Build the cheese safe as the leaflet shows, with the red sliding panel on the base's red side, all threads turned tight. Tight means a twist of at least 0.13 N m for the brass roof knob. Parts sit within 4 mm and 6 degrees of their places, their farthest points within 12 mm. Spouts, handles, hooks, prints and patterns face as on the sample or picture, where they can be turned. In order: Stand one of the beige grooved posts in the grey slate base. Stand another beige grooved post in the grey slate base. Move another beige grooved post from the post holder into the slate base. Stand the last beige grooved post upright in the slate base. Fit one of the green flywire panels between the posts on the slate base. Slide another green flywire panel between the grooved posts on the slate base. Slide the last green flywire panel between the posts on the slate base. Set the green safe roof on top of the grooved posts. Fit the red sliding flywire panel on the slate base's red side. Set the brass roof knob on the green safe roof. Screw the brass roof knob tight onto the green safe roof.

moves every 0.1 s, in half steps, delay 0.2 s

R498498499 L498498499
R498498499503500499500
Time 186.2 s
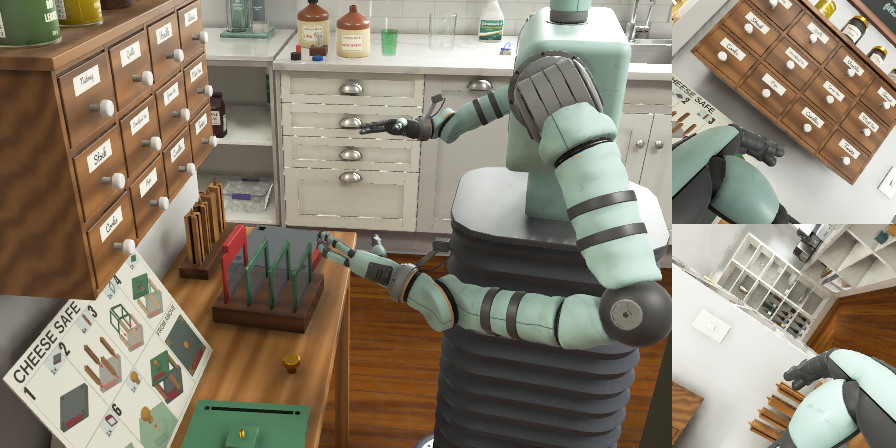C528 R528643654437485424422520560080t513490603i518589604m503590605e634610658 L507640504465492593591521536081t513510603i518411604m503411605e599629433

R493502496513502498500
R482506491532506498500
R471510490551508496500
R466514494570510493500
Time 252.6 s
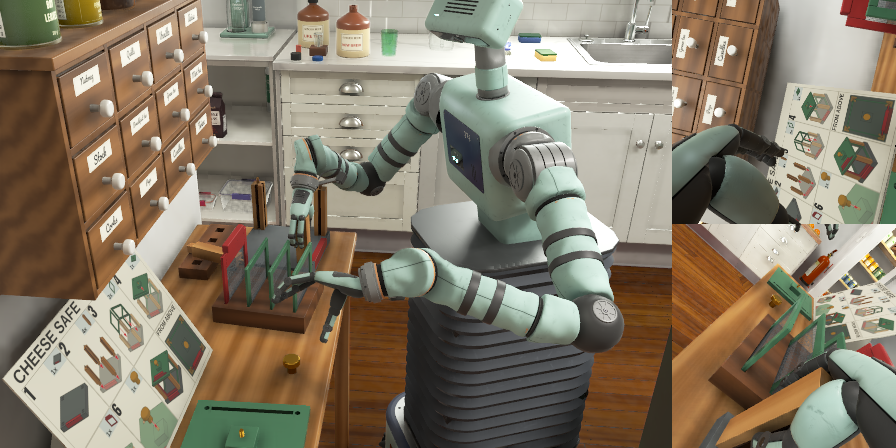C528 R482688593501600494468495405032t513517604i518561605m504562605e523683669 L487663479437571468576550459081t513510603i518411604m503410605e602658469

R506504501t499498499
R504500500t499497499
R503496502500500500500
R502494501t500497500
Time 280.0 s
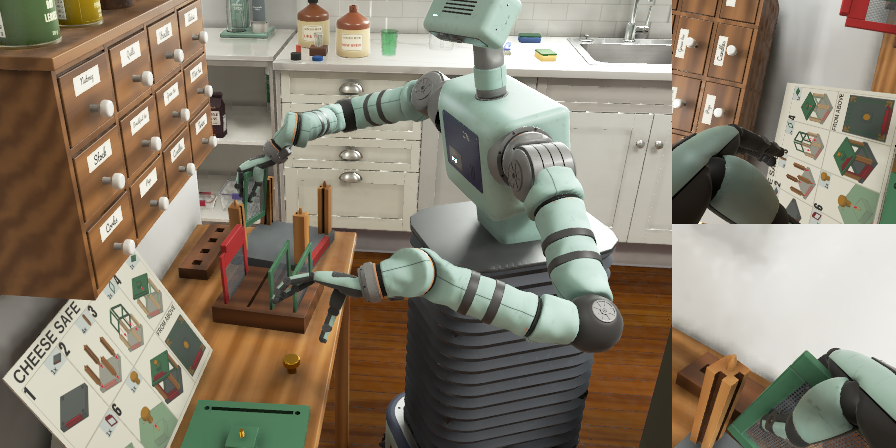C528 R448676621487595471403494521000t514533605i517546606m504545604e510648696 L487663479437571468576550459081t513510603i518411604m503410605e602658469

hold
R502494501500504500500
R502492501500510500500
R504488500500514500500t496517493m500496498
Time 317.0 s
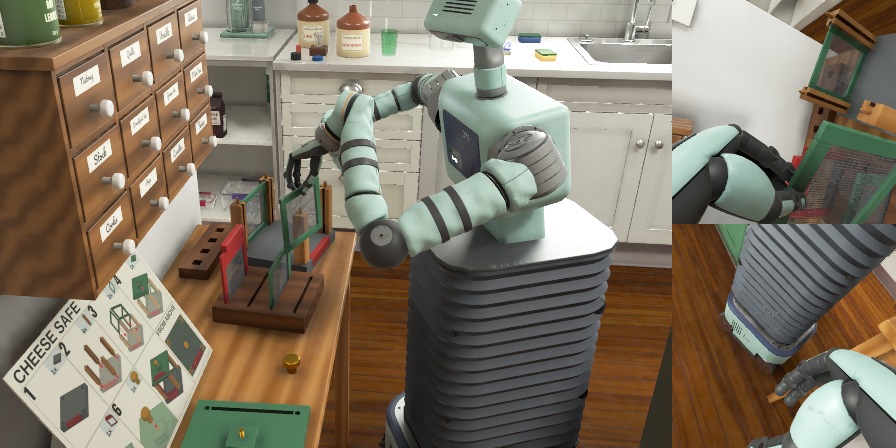C528 R512712717503594534535531411042t513512605i518567605m504567606e567638725 L482644579479594472582501443001t513468604i519455606m504454605e521645521

L497470580503550502500e484468530
L496484577503550502500e489474526
L495494574503550502500e493476524
L495500574503550502500e495476525
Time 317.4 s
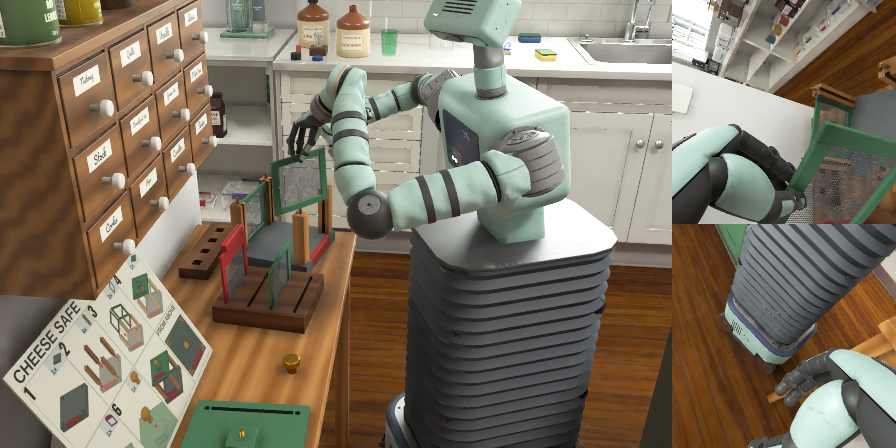C528 R512712717503594534535531411042t513512605i518567605m504567606e567638725 L481636599469594483552501414001t513468604i519455606m504454605e517637528

L494500576503550502500e493474528
L493502575503550502500e492472533
L493502575503550502500e495470539
L492500572503548502500e499478553
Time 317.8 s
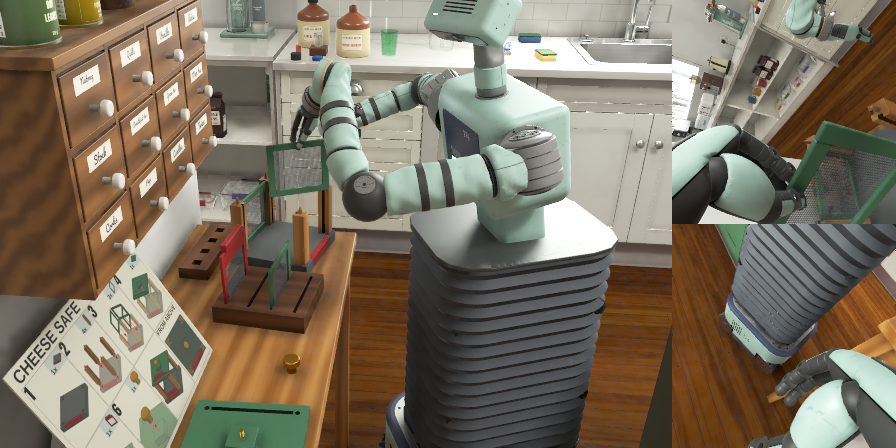C528 R512712717503594534535531411042t513512605i518567605m504567606e567638725 L479637615466594494521502402001t513468604i519455606m504454605e515630534

L492500572504548500500
L493502570504546500500e506482571
L495504560503540502500e507472562
L496506546502530504500e509474552
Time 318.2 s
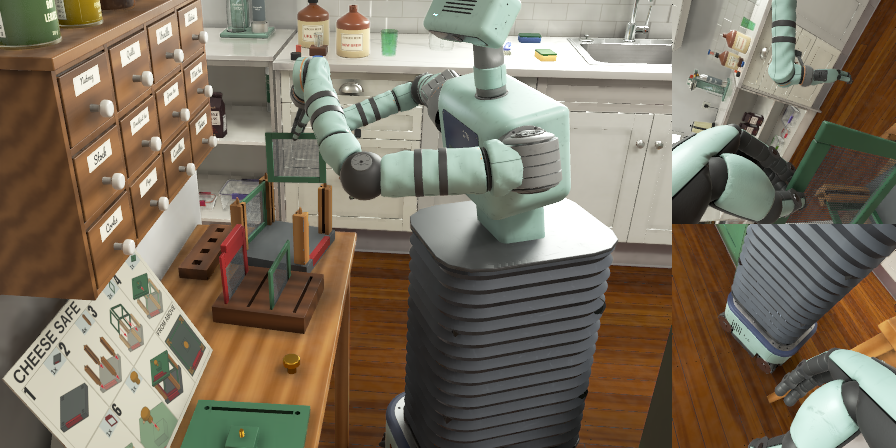C528 R512712717503594534535531411042t513512605i518567605m504567606e567638725 L478637631467594509485504401001t513468604i519455606m504454605e516625547

L497506528502520501500e508482537
L501504514502512501500t503482493i497512495e504488521
hold
hold
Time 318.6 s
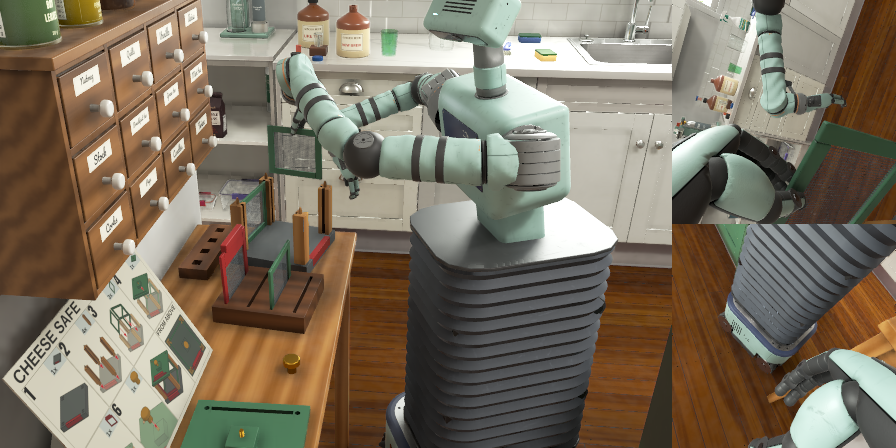C528 R512712717503594534535531411042t513512605i518567605m504567606e567638725 L476639641469594516465504407001t513468604i519455606m504454605e517620555

hold
hold
L503500499500502500500
L501504498499504497500
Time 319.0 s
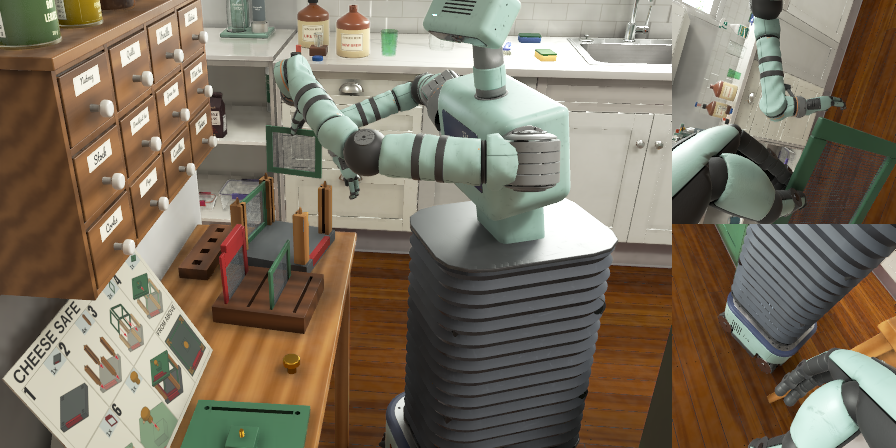C528 R512712717503594534535531411042t513512605i518567605m504567606e567638725 L476639641469594517464505407001t513467604i516454606m504455605e517620555

L501510498499504497500e502492508
L501514498498504499500e501492505
L503512499e501496503
L504508498e499498502
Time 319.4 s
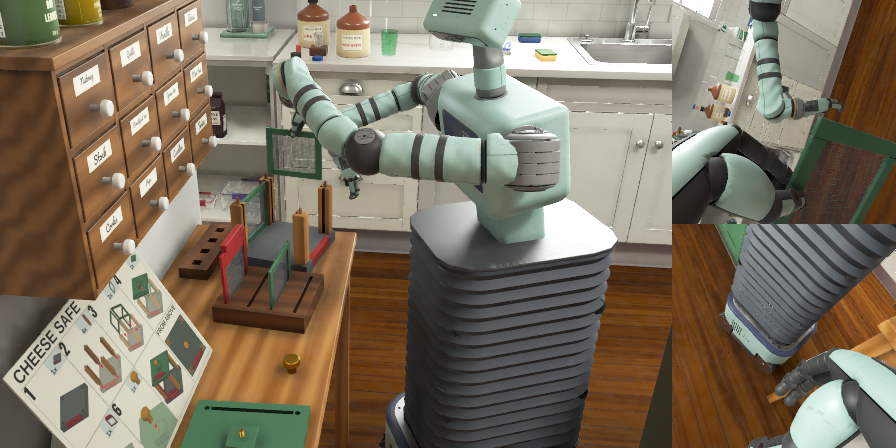C528 R511712717503594534535531411042t513512605i518567605m504567606e567638725 L476641641471594517461504408001t513467604i516454606m504455605e517619556

hold
hold
hold
L503498499498508499500e503488514
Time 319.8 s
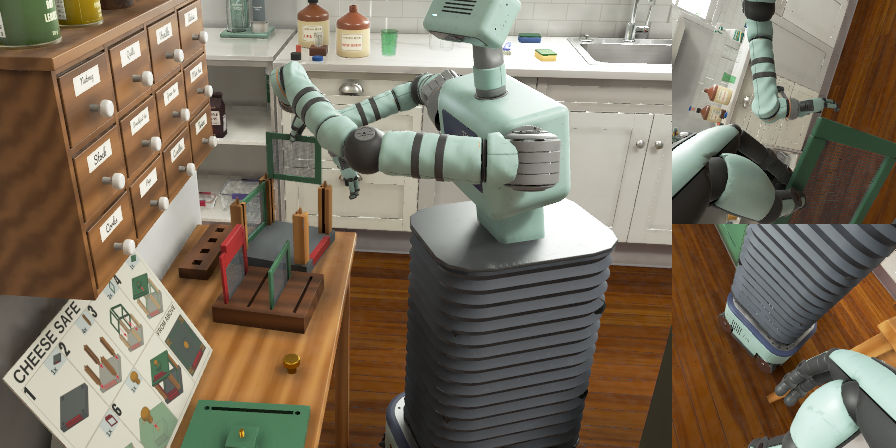C528 R512712717503594534535531411042t513512605i518567605m504567606e567638725 L476643641471594517461504408001t513467604i516454606m504455605e517619555

L503498499497514498500t501483493i501514494m500505498e506478522
L505496499
hold
Li497512495m500507497
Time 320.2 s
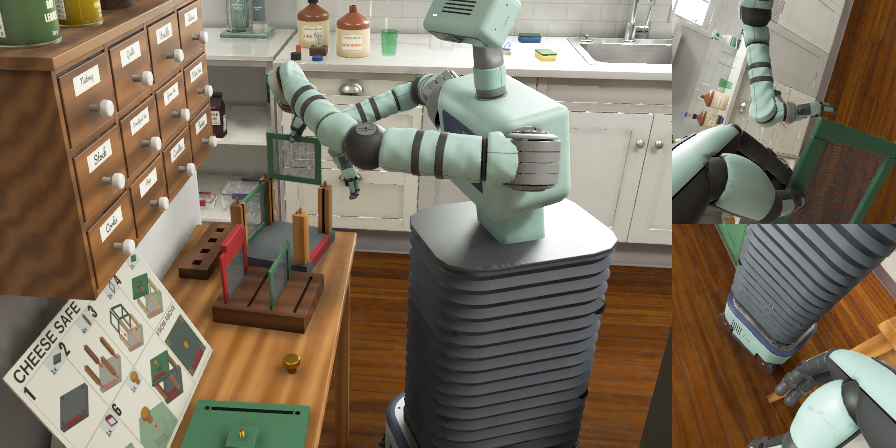C528 R512712717503594534535531411042t513512605i518567605m504567606e567638725 L476644642473595517455503411001t513468604i520455606m504454606e518617557

hold
hold
hold
L503490499
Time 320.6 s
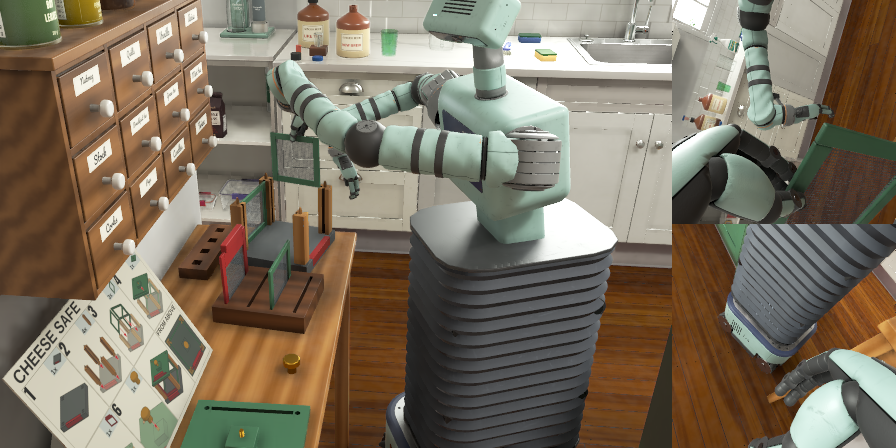C528 R512712717503594534535531411042t513512605i518567605m504567606e567638725 L476644641473595517455503411001t513468604i520455606m504453606e518617557

L504484498
L504488498e500484507
Le501488505
hold
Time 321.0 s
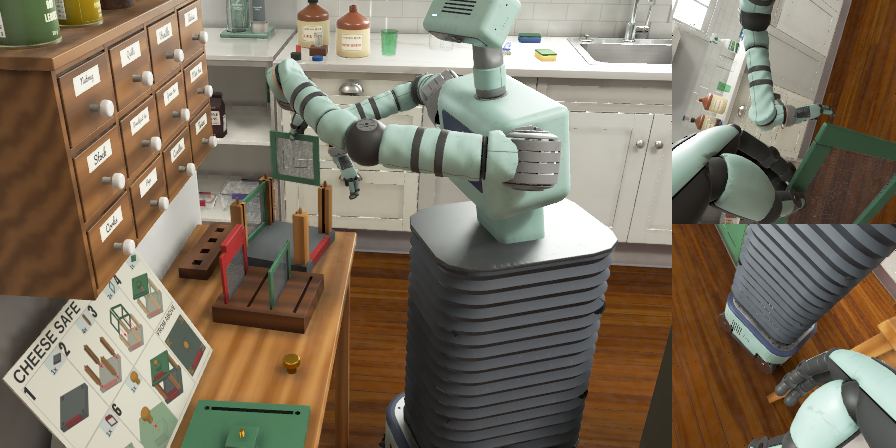C528 R512712717503594534535531411042t513512605i518567605m504567606e567638725 L476642642473595517455503411001t513468604i520455606m504453606e518615557

Lt503482493m500508496
hold
hold
hold
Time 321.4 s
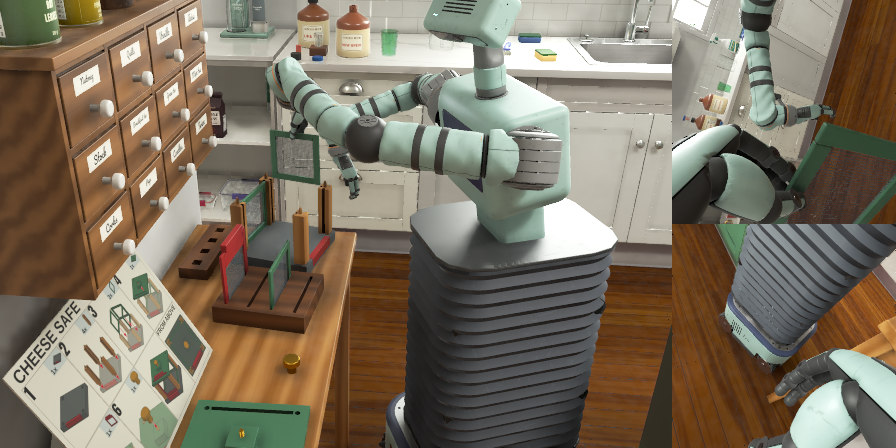C528 R512712717503594534535531411042t513512605i518567605m504567606e567638725 L476642642473595517455503411001t513468604i520455606m504454606e518614557

L505496496
hold
hold
hold
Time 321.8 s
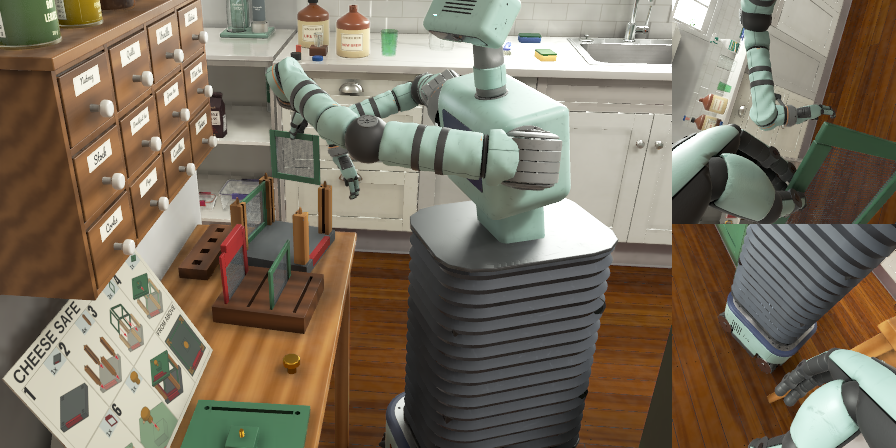C528 R512712717503594534535531411042t513512605i518567605m504567606e567638725 L476642641473595517455503411001t513468605i520455606m504454606e518614557

L504498498503490502500
L504500498510478503500e489500463
L504502498512476503500
L505504496512482503500
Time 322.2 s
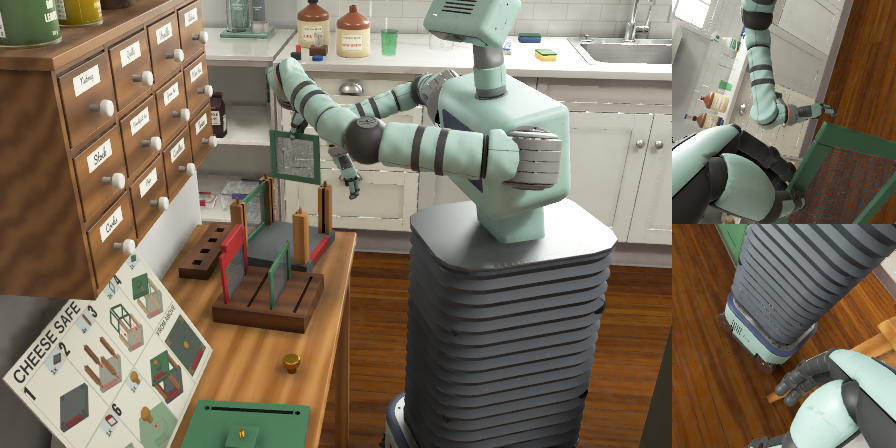C528 R512712717503594534535531411042t513512605i518567605m504567606e567638725 L476642641470594518463505407001t513468605i520455606m504454606e516615552

L504502498508490502500
hold
hold
hold
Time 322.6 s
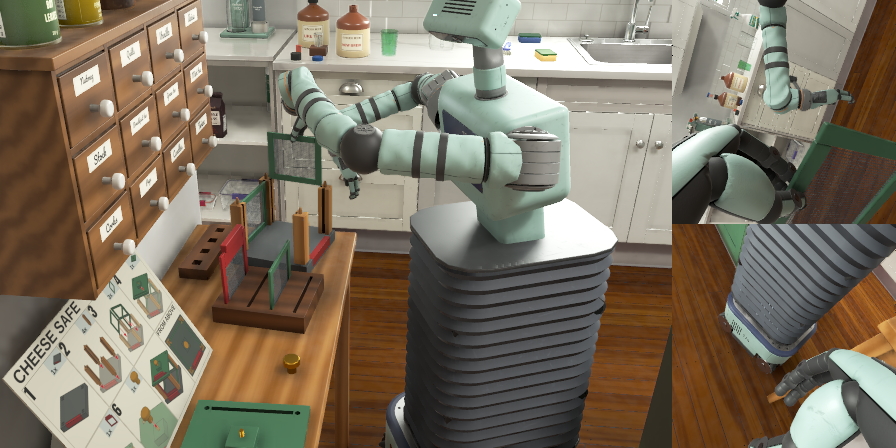C528 R512712717503594534535531411042t513512605i518567605m504567606e567638725 L476643641467592520471510405001t513468605i520455606m504454606e515616548

L503498499t504482493i497512494
L503502499499498502500
L503504499
L504504498
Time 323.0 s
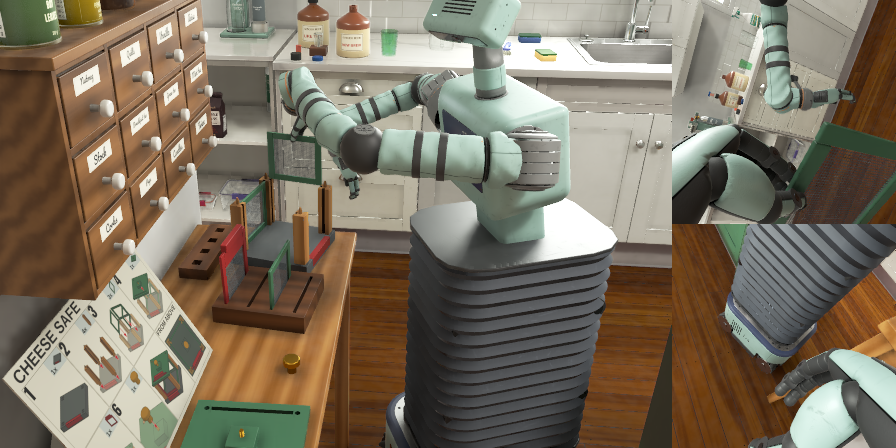C528 R512712717503594534535531411042t513512605i518567605m504567606e567638725 L476644642467592520471510405001t513468605i520456605m504454606e515616548

L504506498
L502506497
hold
hold
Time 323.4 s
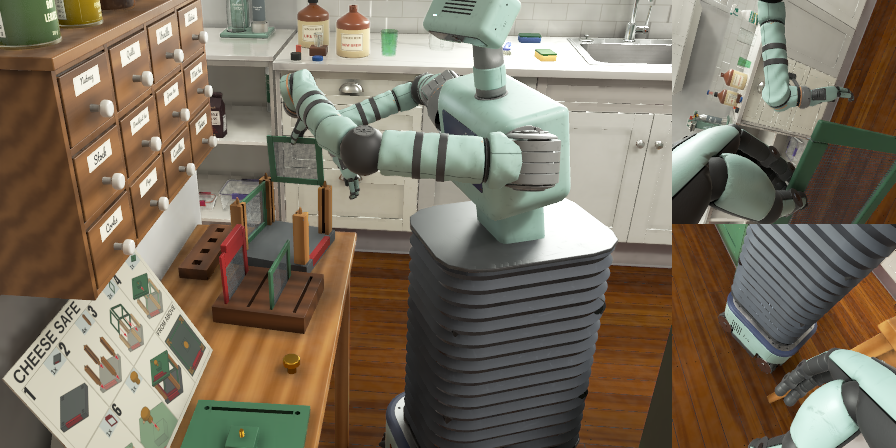C528 R512712717503594534535531411042t513512605i518567605m504567606e567638725 L476645642466592519472510405001t514468605i519455605m504454606e515617547

hold
L504494500
L504490500
L504486498500500500500
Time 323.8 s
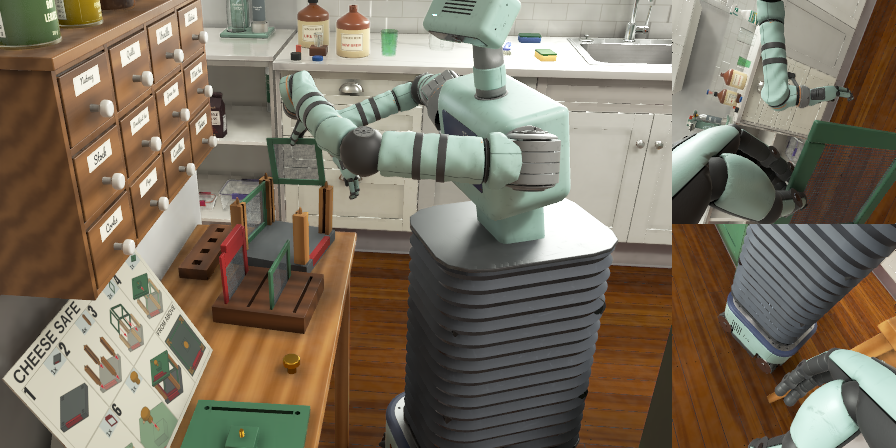C528 R512712717503594534535531411042t513512605i518567605m504567606e567638725 L476645642467592519472510405001t514468605i519455605m504454606e515617548

L502484497
L501486498
L503488499
hold
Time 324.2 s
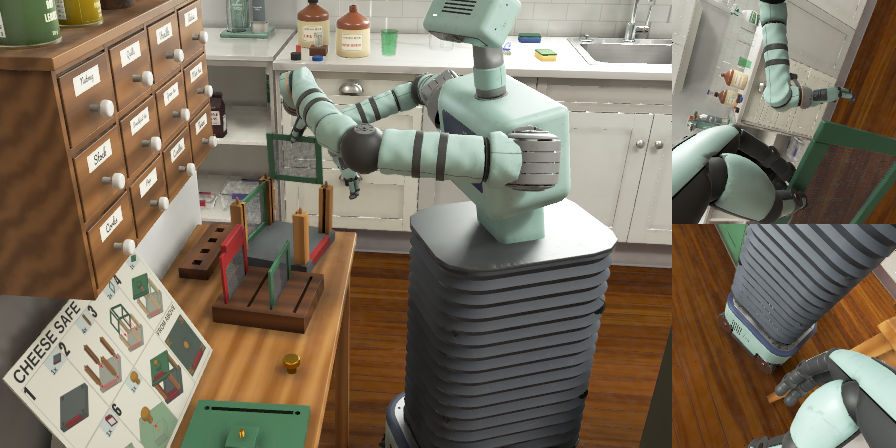C528 R512712717503594534535531411042t513512605i518567605m504567606e567638725 L476643642467592519472510405001t514468605i519455605m504454606e515615548

hold
L504496498
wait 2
L504498498497502501500
L505500499496504502500
L505502499495506504500
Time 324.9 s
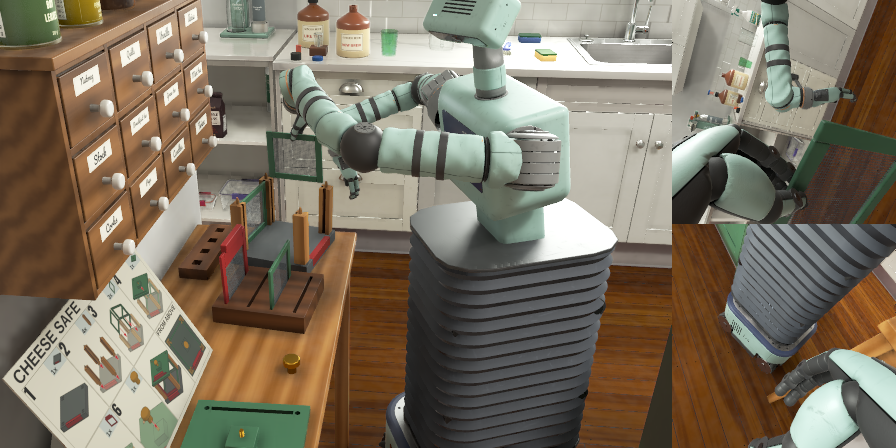C528 R512712717503594534535531411042t513512605i518567605m504567606e567638725 L476643641467592519471509405001t514468605i519455605m504454606e516615548

L507502497495506504500
hold
hold
hold
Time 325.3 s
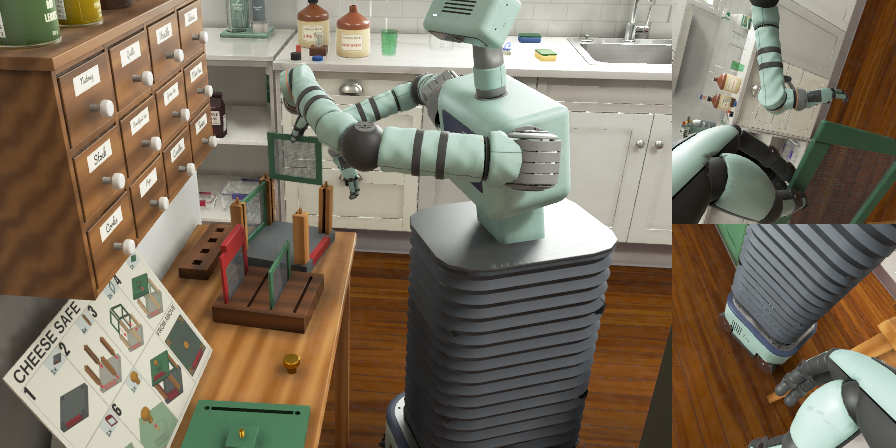C528 R512712717503594534535531411042t513512605i518567605m504567606e567638725 L477644641465592517468505406001t514468605i519455605m504454606e516615549

L503498499
L503500499
L502502497
L502502497
L504500498
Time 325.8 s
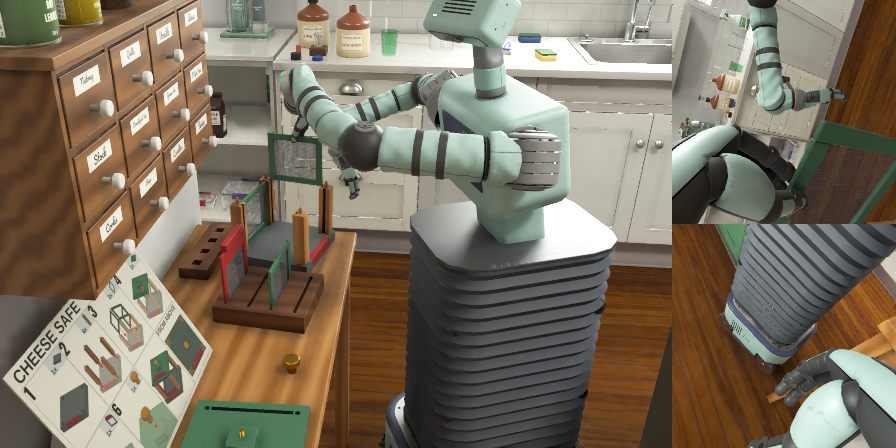C528 R512712717503594534535531411042t513512605i518567605m504567606e567638725 L476644641465592517468505406001t514468605i519455605m504454606e516615549

L504500498
L504500498
hold
hold
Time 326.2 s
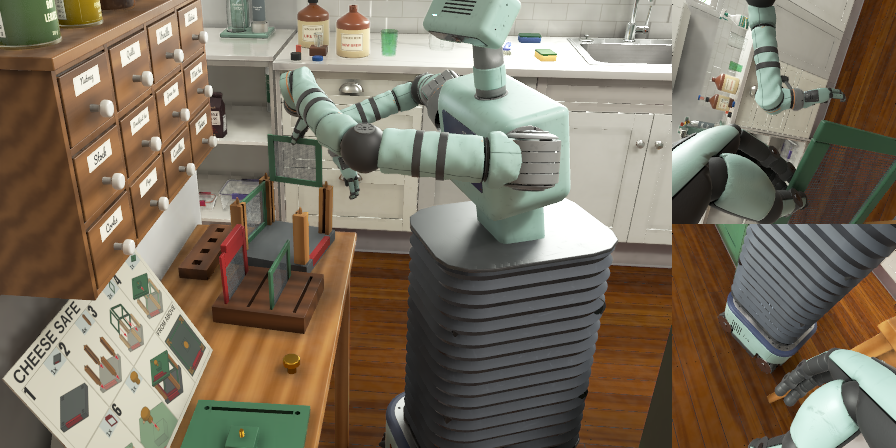C528 R512712717503594534535531411042t513512605i518567605m504567606e567638725 L476645641465592517468505405001t514468605i519455605m504454606e516616549

L503502499
L503512499
L503524499
L501532498
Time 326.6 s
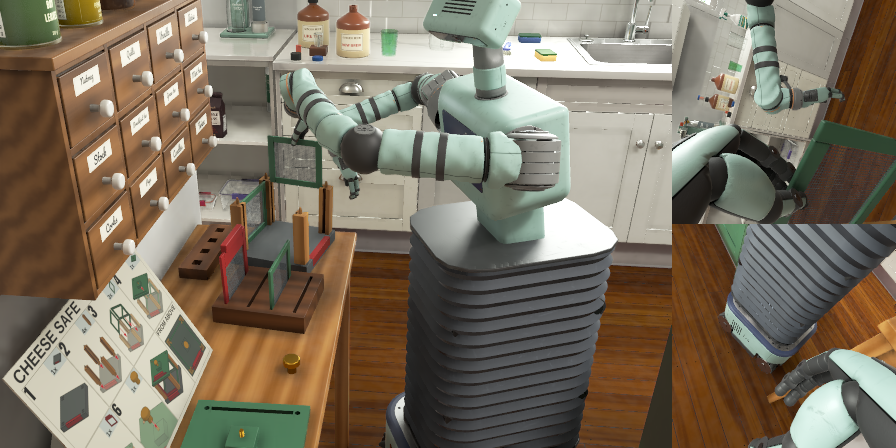C528 R512712717503594534535531411042t513512605i518567605m504567606e567638725 L476647641465592517468506405001t514468605i519455605m504454606e516617549

L501538498e502518504
L503540499
L503544499
L503548499
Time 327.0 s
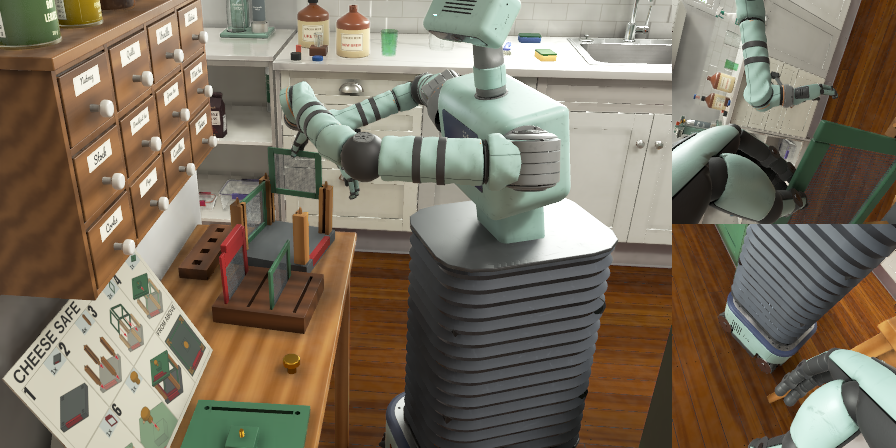C528 R512712717503594534535531411042t513512605i518567605m504567606e567638725 L476656642465592517468506406001t514468605i519455605m504454606e516621549

L503550499
L502550497
L504546498e502518504
L503540499e501504505
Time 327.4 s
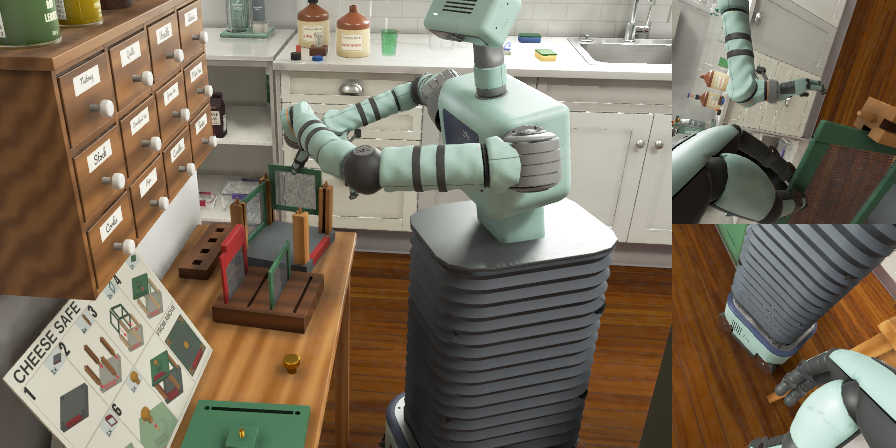C528 R512712717503594534535531411042t513512605i518567605m504567606e567638725 L476667642465592517468506405001t514468605i519455605m504454606e517629549

L503528499e500502507
L504518498e501502505
L504512498e501500505
L504506498e501498505
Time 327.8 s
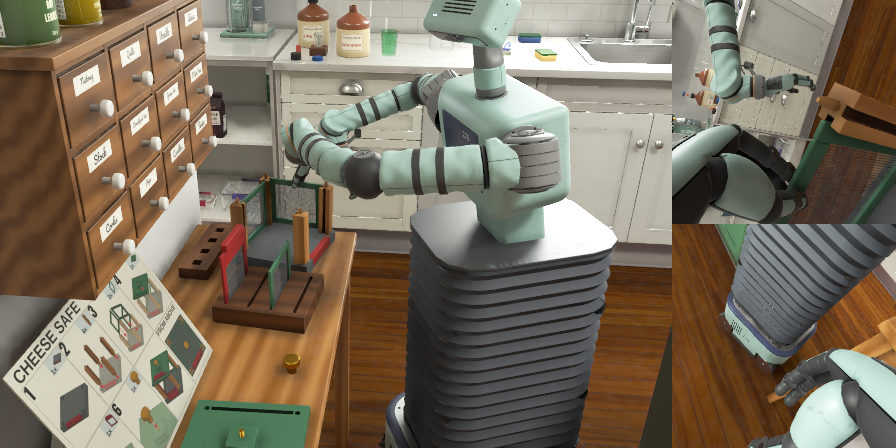C528 R512712717503594534535531411042t513512605i518567605m504567606e567638725 L476675642465592517468505406001t514468605i519455605m504454605e517629549

hold
hold
L501502498
hold
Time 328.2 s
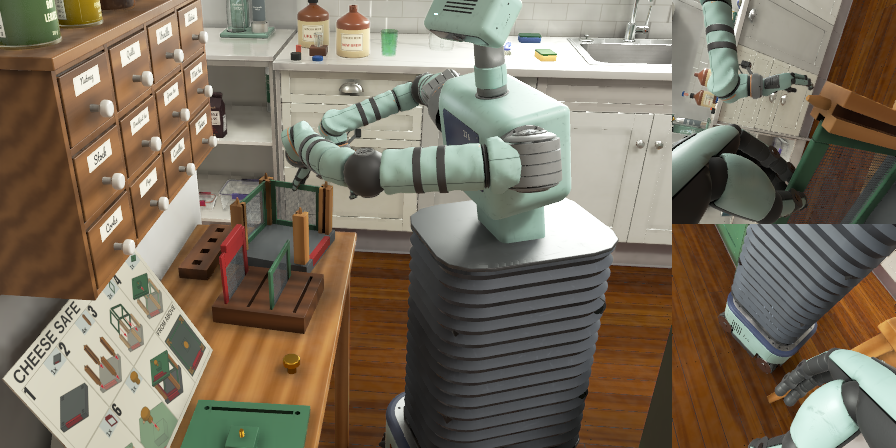C528 R512712717503594534535531411042t513512605i518567605m504567606e567638725 L476676642465592517468506405001t513468605i519455605m504454605e517629549

Lt502486495i498509497m500506497
L501500498t501495499i499503499m500502499
Lt500501500i500499500m500499500
L503500499t500501500m500499500
L503498499t500501500i501498500m500498500
Lt500502500i500498500m500497500
L504492498t500505500i500493500m500494500
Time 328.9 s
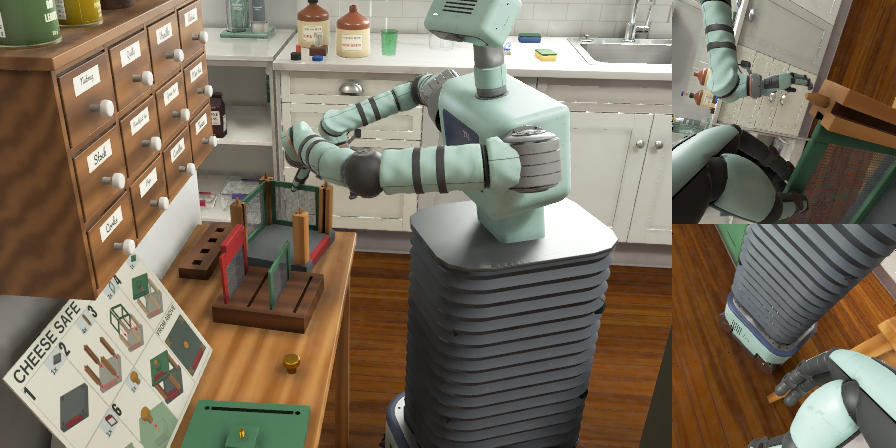C528 R511712717503594534535531411042t513512605i518567605m504567606e567638725 L476676642465592517468505405005t513471605i519454605m504453606e517629550

L504488498t500510499i499489500m500489500
L504482498500498500500i499490500
L504472493500496500500t500505500m499494500
L502464485500492500500
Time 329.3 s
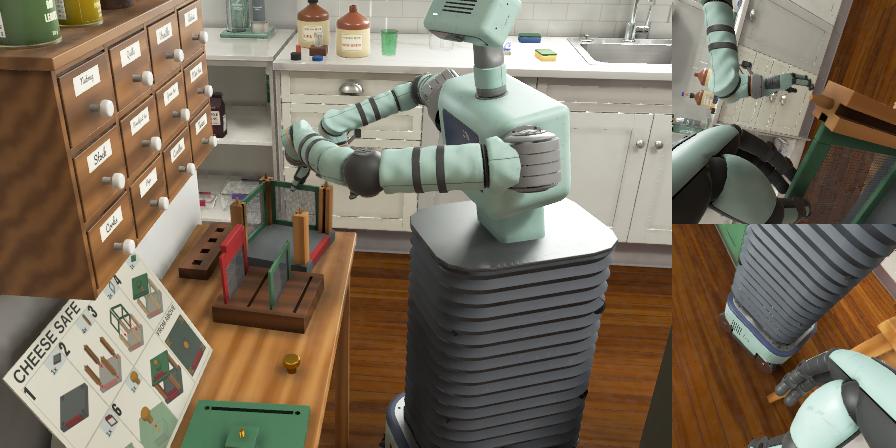C528 R512712717503594534535531411042t513512605i518567605m504567606e567638725 L476674642465592517468505405022t513478604i519444605m504443605e517628549

L500460472498484499500i499499500
L501462456498474499500
L500470442498466499500
L500478430498460499500
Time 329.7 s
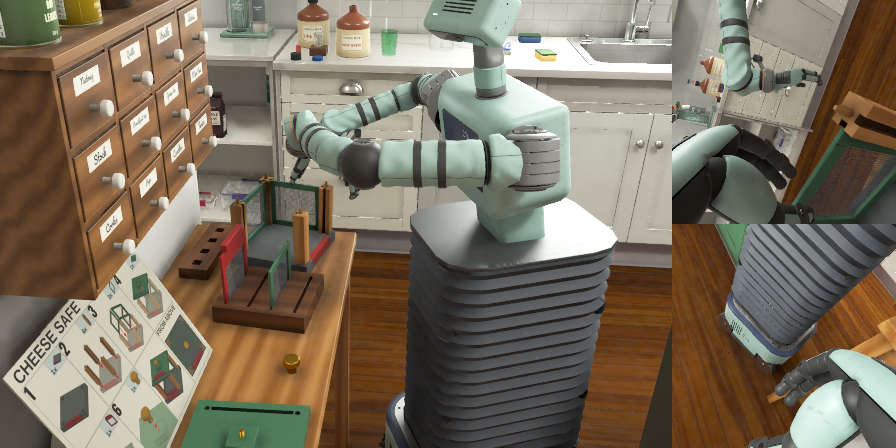C528 R512712717503594534535531411042t513512605i518567605m504567606e567638725 L476667636464592512481505402026t513480605i518441605m503441605e515619542

L498480425498456499500
L499482423499454497500
L498482425499452497500
L498484425499452497500e512458461
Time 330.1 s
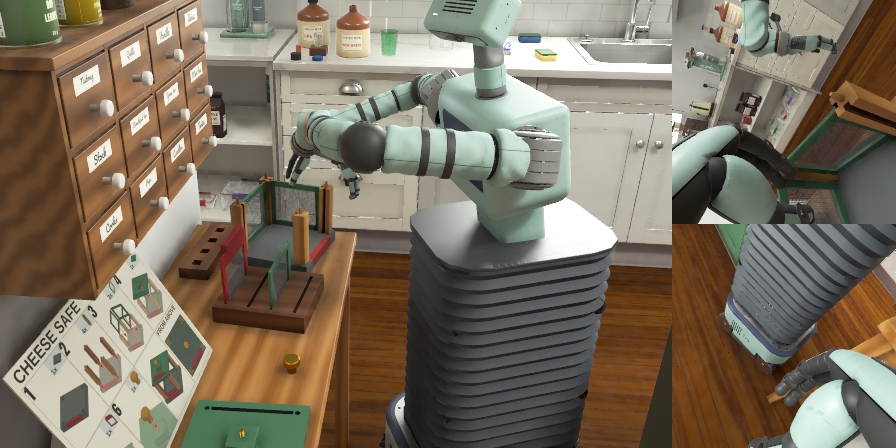C528 R512712717503594534535531411042t513512605i518567605m504567606e567638725 L475663619463593499513504401026t513480605i518441605m503441605e515606529

L498488425499452497500e512468465
L498494425499454497500e511476469
L497502424499454497500
L498510422498452496500
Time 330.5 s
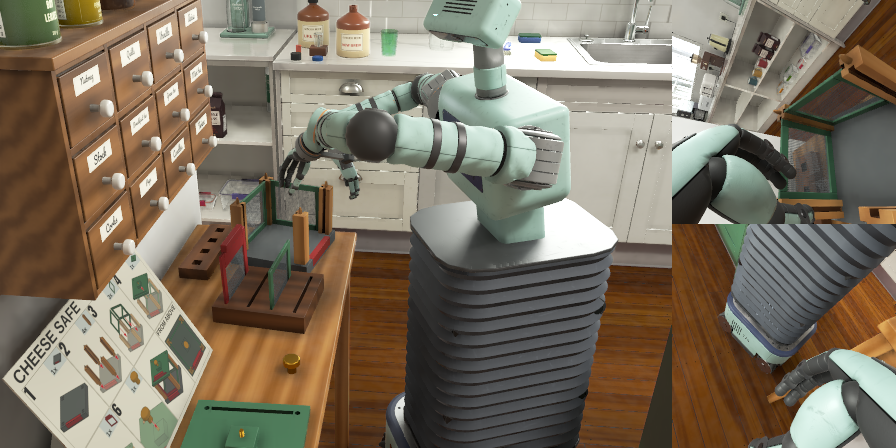C528 R512712717503594534535531411042t513512605i518567605m504567606e567638725 L474661602467593486547503412026t513480605i518441605m503441605e518598519

L498518422498452496500
L497520424499454497500
L497522424499454497500
L497522424499454497500
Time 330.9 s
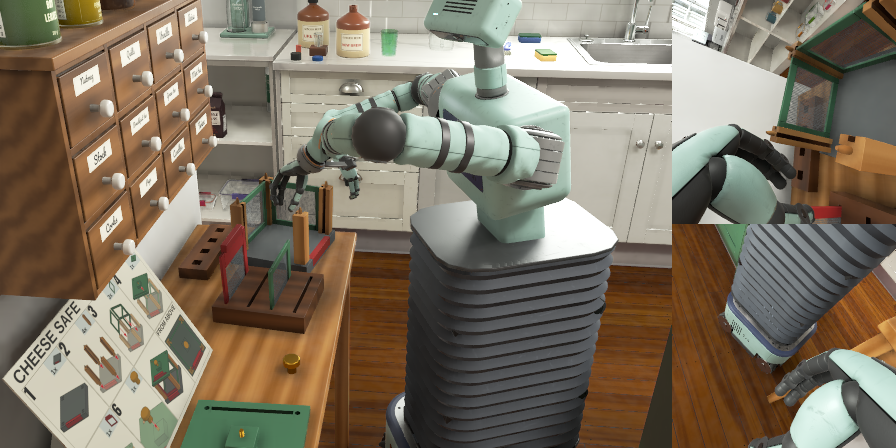C528 R512712717503594534535531411042t513512605i518567605m504567606e567638725 L473665584476594475575502434026t513480605i518441605m503441605e520597513

L496522425501454498500
L496522428501458498500
L498520441498466499500
L501520456498474499500
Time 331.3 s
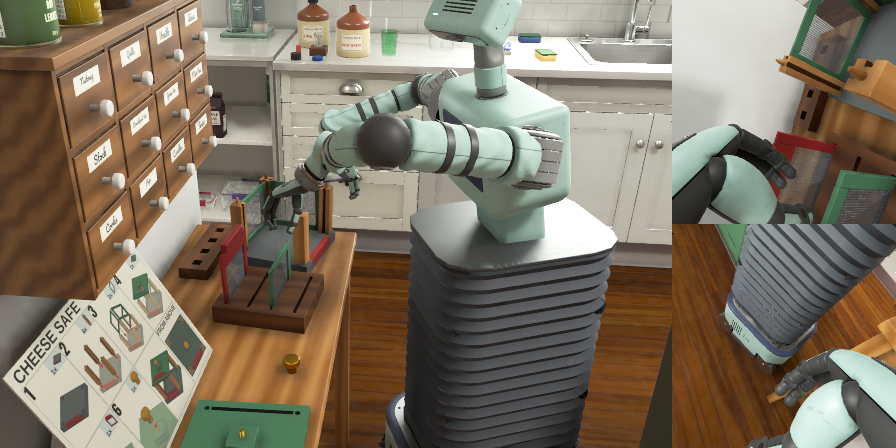C528 R512712717503594534535531411042t513512605i518567605m504567606e567638725 L472670568487594469593501463026t513480605i518441605m503441605e522598508

L501514475500484500500
L501508487500492500500
L501504494
hold
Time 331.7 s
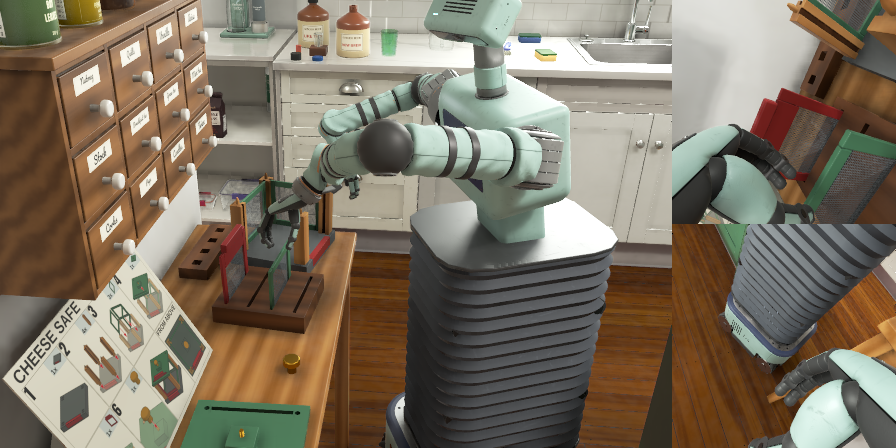C528 R512712717503594534535531411042t513512605i518567605m504567606e567638725 L472675561492594468597500477026t513480605i518441605m503441605e522600506

hold
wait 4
L502496501
hold
hold
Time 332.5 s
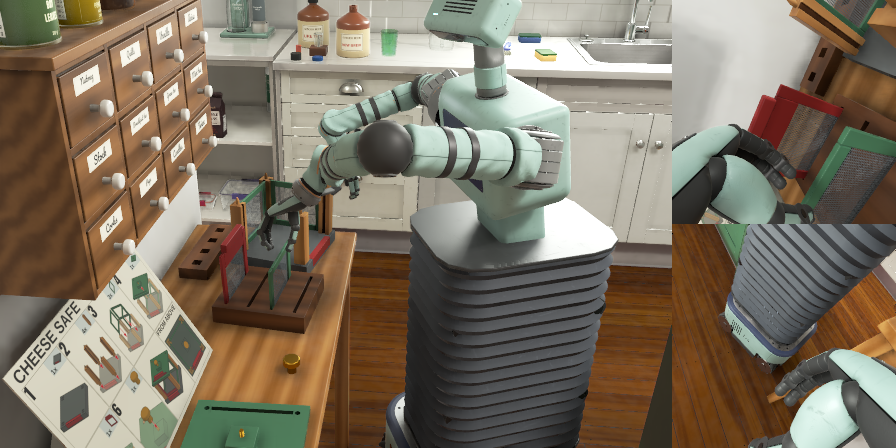C528 R512712717503594534535531411042t513512605i518567605m504567606e567638725 L471675561492594468597500477026t513480605i518441605m503441605e522600507

hold
L502504497t500493500i500505500m500506500
L502510497499498502500e496504507
L503520499i500506500m500506500e493508512
L502524501t500496499i500503499m500502499e492518509
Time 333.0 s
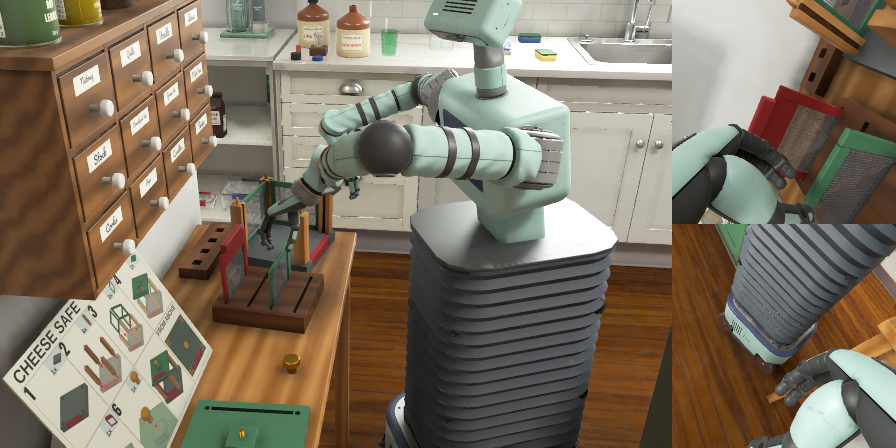C528 R512712717503594534535531411042t513512605i518567605m504567606e567638725 L471676561492594467597500477018t513476605i518445606m503445606e522600507

L501522498t500491497i500506498m500503499
L504516498t499500500i500501500m500501500
hold
Lt500504501
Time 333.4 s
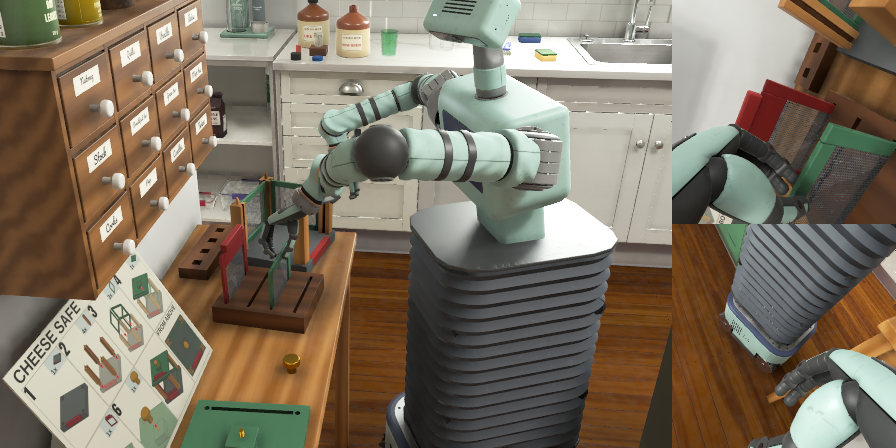C528 R511712717503594534535531411042t513512605i518567605m504567606e567638725 L471681561492594467597500478007t513469603i518450604m503448605e520604508

hold
hold
L501498498
Lt500495500i500505500m500505500
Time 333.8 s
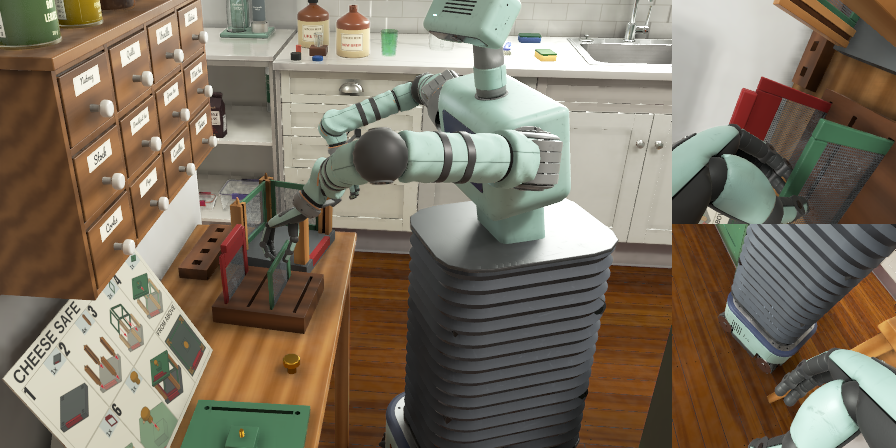C528 R512712717503594534535531411042t513512605i518567605m504567606e567638725 L471681561492594467597500478012t513473604i518448605m503448605e520604508

hold
Lt500495500i500505500m500505500
Lt500495500i500506500m500506500
Lt500499500i500503500m500501500
